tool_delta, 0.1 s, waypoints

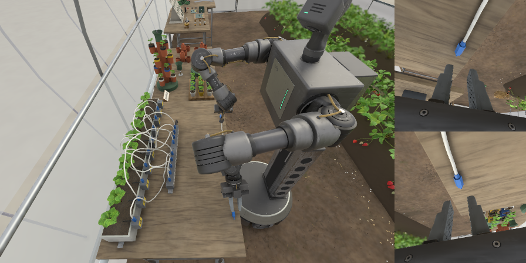R 131 822 894, 0 82 58, -100 0 -1, 23. L 136 822 270, 8 82 -57, 99 0 14, 23. Base. Camera 884, -3 75 66, 100 4 0

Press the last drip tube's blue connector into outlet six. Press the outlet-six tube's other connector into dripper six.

R508501511 L508497511499501499500 B500500500
